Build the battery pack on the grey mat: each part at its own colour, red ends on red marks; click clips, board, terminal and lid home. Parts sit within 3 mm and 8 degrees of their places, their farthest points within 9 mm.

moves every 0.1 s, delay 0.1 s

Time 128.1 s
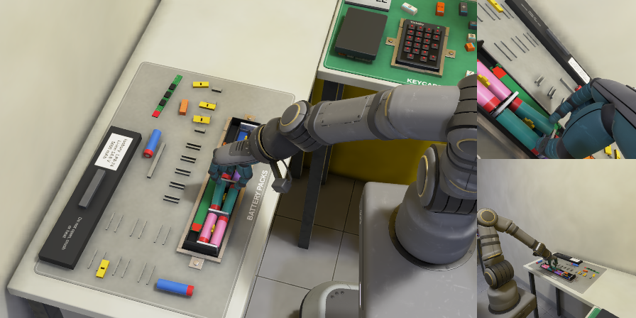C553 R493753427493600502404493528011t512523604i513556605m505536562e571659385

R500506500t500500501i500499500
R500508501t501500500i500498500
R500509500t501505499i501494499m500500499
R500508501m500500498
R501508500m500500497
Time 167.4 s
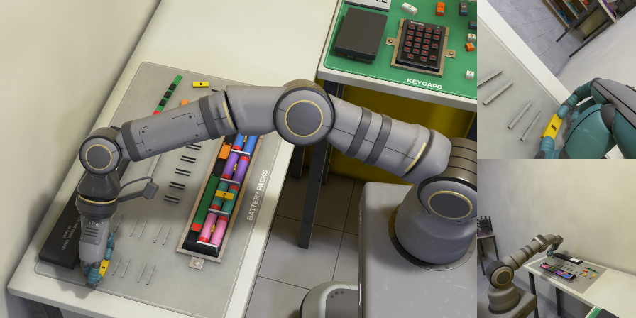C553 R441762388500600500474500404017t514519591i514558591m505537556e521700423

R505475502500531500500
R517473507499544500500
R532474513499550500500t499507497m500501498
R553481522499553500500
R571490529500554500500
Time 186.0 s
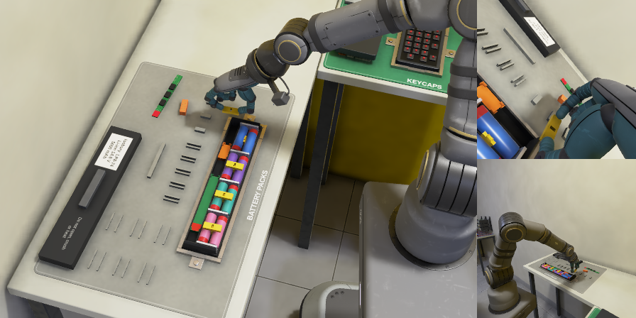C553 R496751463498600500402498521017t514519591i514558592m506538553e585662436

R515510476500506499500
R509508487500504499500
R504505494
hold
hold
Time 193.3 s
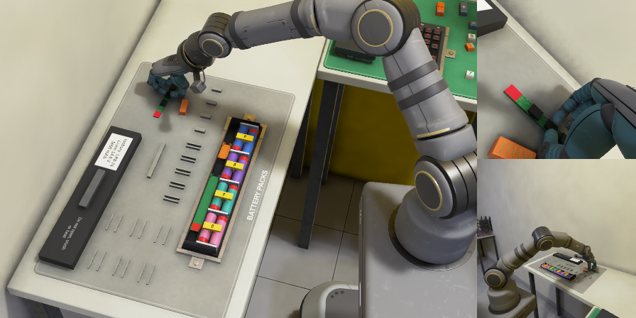C553 R463762487500600500407500537003t515527590i516548591m506537561e554682452

Rt500501500i500499500m500500501
Rt499499501i499501501
Rt499498501i499502501
Rt500497500i500503500
Rt500497500i500504500
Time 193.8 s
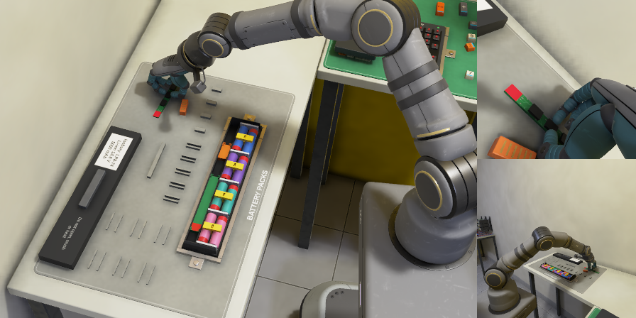C553 R463762487500600500407500537005t514526591i515550592m506537562e554682452

Rt500496500i499506500
Rt500498500i499505500
hold
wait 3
R500499500
R500492500
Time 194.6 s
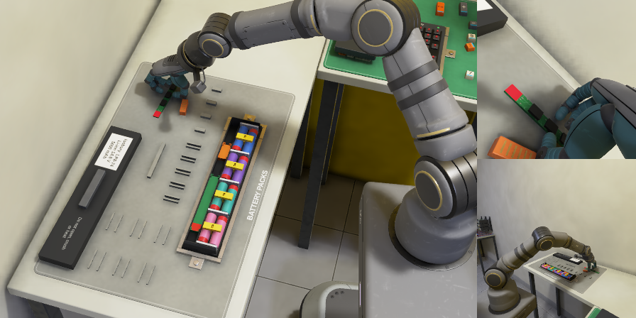C553 R463762487500600500407500537011t514523590i514556592m506537562e554682452

R500485500
R500479500
R500478500
R500483500
hold
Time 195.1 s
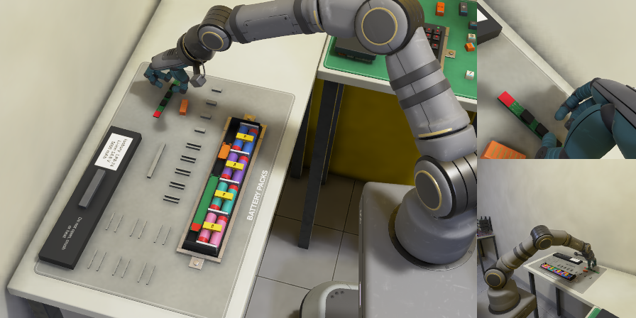C553 R463757487499600500407500537011t514523590i514556592m506537562e555680450

hold
hold
hold
R500511500500500499500
R500522500
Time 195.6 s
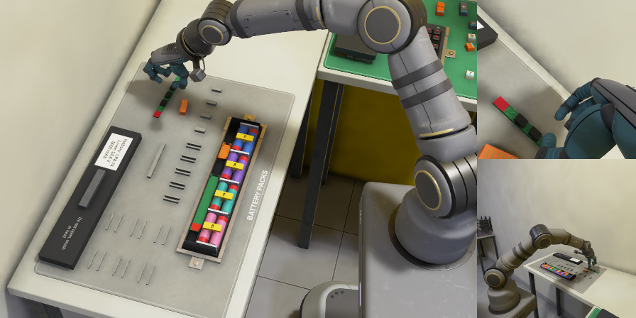C553 R463755487500600500407500537011t514523590i514556592m506537562e555680450

R500525500
R499519500
R500511500
hold
R500502500
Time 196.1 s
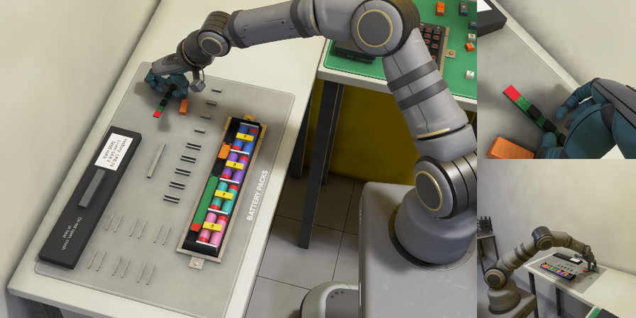C553 R463762487500600500407500537011t514523590i514556592m506537562e553682451

hold
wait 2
R501499499t500503500i500497500
Rt501505500i501495500
Ri501495500
R501500500t500503500i501494500
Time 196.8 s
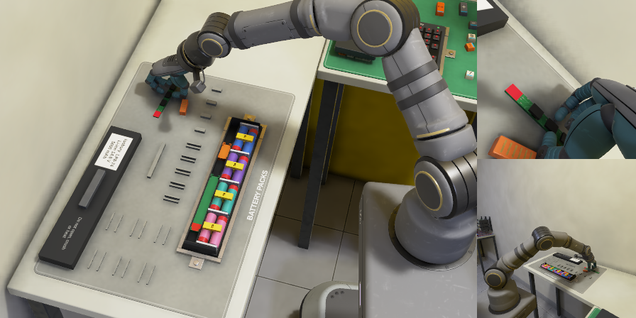C553 R463762487500600500407500537006t515526590i515553592m506537562e553682451

Ri501494500
Rt500501500i501494500
Rt500498500i500499499
Rt500500499i500498498
Rt500503498i500496497m500500497
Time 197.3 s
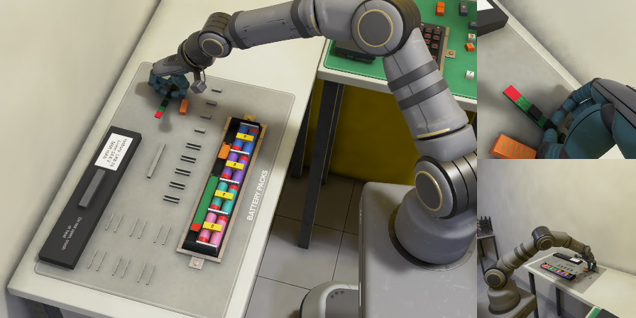C553 R463762487500600500407500537003t515527591i516547592m506537562e553682451

Rt501505497i501495497
hold
R500497500t501507497i501493497m500500497
R500494500
R500491500500499500500m500500497
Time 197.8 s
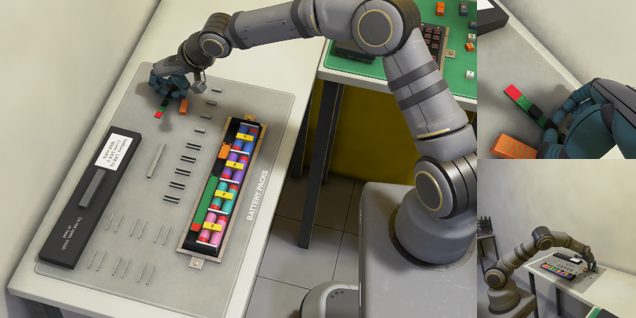C553 R463762487500600500407500537003t515527590i515547592m506537558e554682451

R500488499500499499500m500500497
R500484498499499498500
R501480495499499498500
R504478485499499498500m500500498
R507478473499498498500
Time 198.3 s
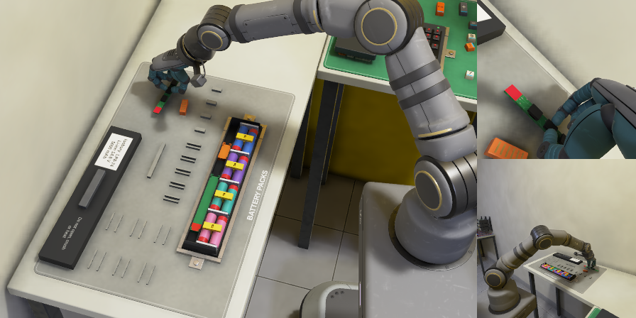C553 R464757486502600499407502536003t515527590i515547592m506537555e555679450

R512484458499498498500
R516490448499498498500
R519495440499499498500m500501499e513469469
R520498437499499497500
R520499436499499497500
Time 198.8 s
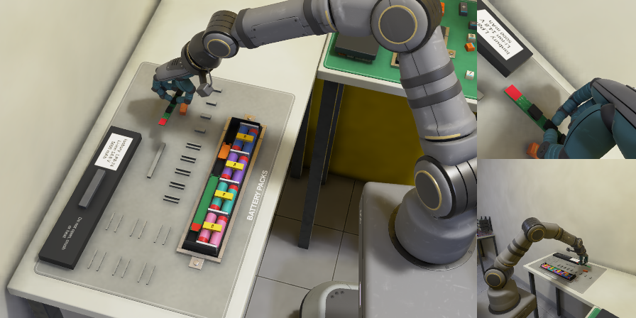C553 R469752469504600498406504534003t515527590i515547592m506537553e560668440

R520500435499498497500
R520500435
R520500435499498498500
R520500436499498498500
R520501437499499497500
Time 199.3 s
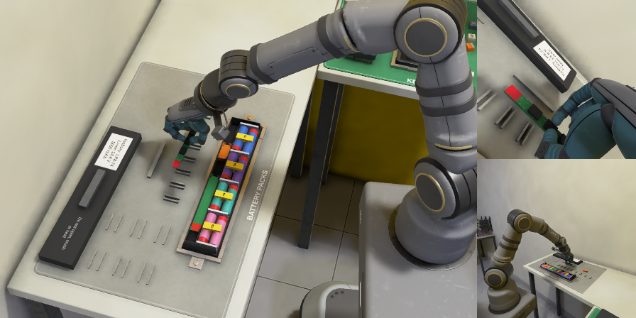C553 R476751444507600498406507532003t515527590i515547592m506538553e563660424

R518503442499499497500
R515506449499499497500
R511510463
R507512475499499498500
R504511486499499499500
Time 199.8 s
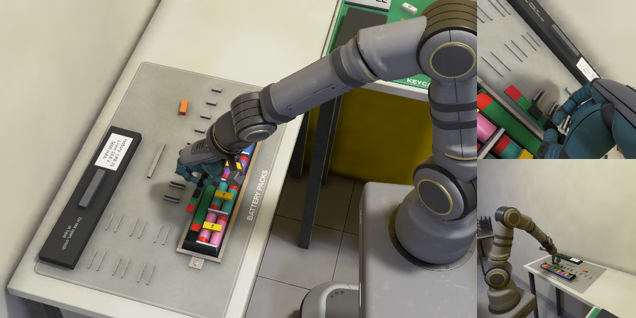C553 R482753424510599497405510531003t515527590i515547592m506538553e565657415

hold
hold
hold
hold
hold
R500504501498498498500
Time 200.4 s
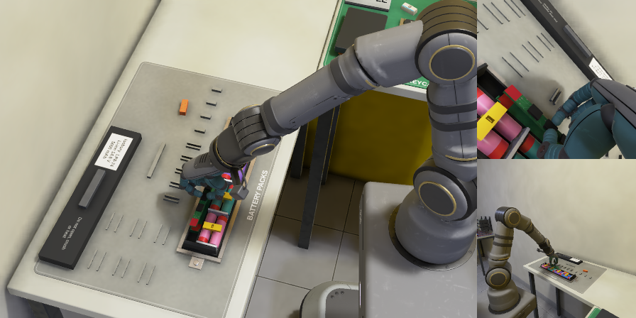C553 R483756421511599496405511530003t515527590i515547592m506538553e565657415

R500507502496496498500
R500509502t500506498
R500509502497498499500
hold
R499505501
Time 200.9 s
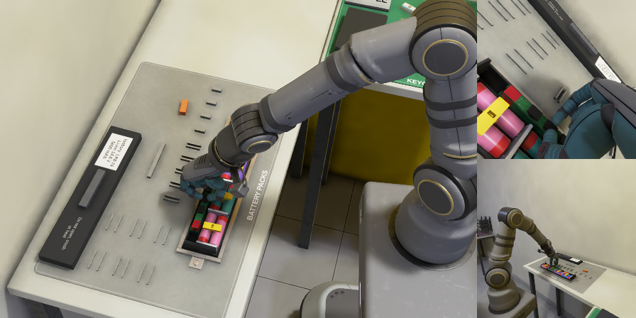C553 R483758421513599493405514526003t515526591i515547592m506538553e563658418

hold
hold
hold
hold
Rt500504498i501497498
Rt500501500i500499500
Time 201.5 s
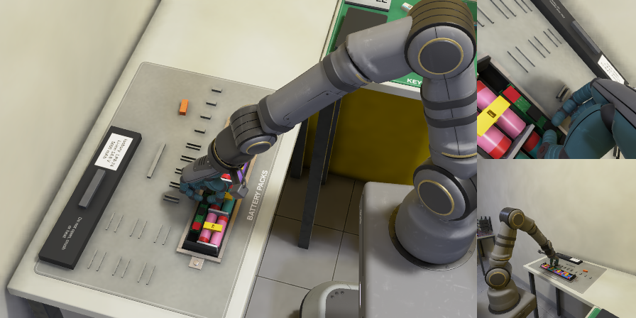C553 R483759422513599493405514526004t515526591i516546592m506538553e562659419

Rt500499500i500501500
R500499500t500498500i500502500
Rt500497500i500503500
Rt500496500i500504500
Rt500495501i499507500m500499504
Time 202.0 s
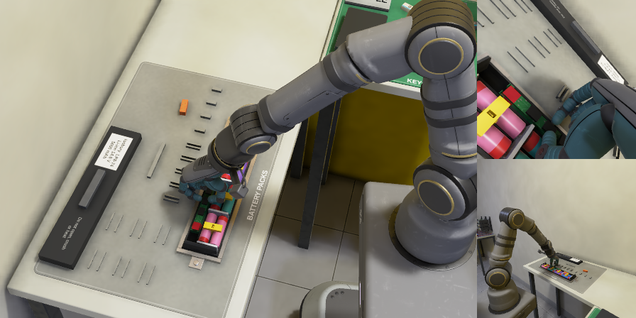C553 R483759421513599493405514526008t515524591i516549592m506538553e563658419

Rt499496500m500500505
Rm500500505
Rm500500505
Rm499499504
R500501501m499499504
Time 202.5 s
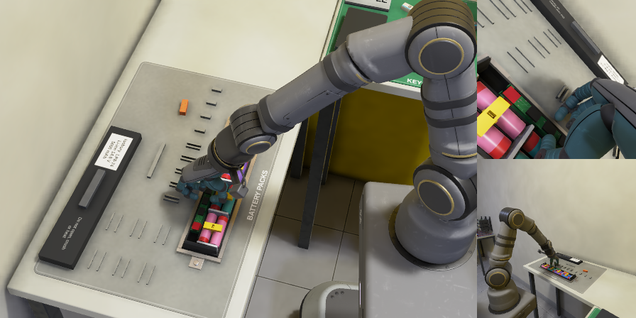C553 R483759421513599493405514526013t514521590i515555592m505537560e563658419

R500498501501500500500m500500502
R500494500503501499500
R497491499
R491492497503501500500t500501500
R488495497t501503500
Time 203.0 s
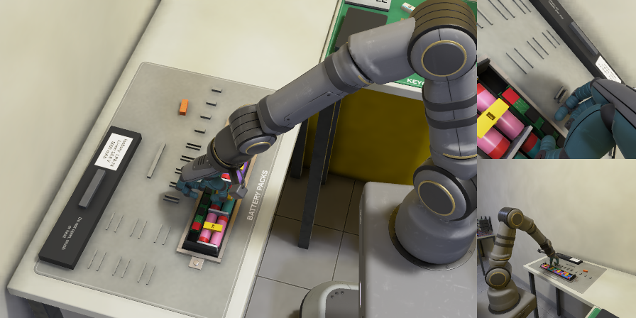C553 R482757421514599495405514527013t514520591i515555592m505537562e563658417

R490498497t501504500
hold
hold
hold
hold
R500504501
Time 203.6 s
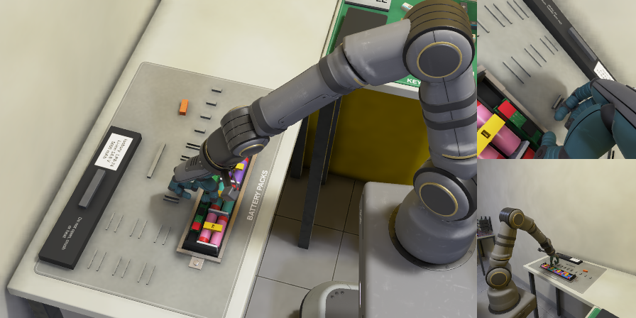C553 R480757420513599496405514528010t515524591i515555592m505537562e561659417

R500507500
R500509500
R501508500
R501508500
R501508500
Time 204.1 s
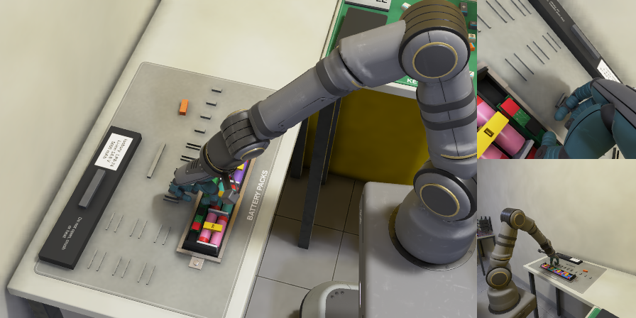C553 R480759420513599496405513528009t515524590i515555592m505537562e560659418

R501509500
R501510501t500500501
R501510501
hold
Rt500499504
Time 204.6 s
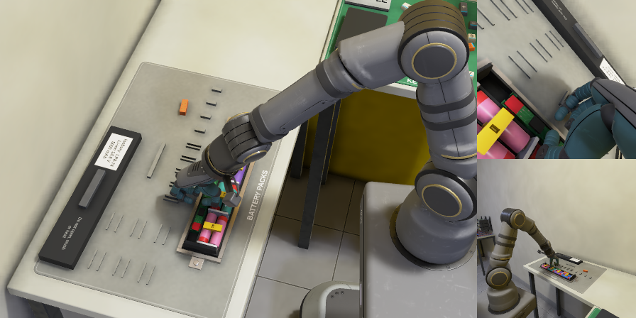C553 R481760420513599496405513528008t514526587i515555592m505537562e559659417

Rt500498505
Rt500497505
Rt500497506
R499505502t500493507i499503500
R499495502t500492507
R500484504t500491508
R499476514500499501500t500491507
R497472525500497502500t500493504
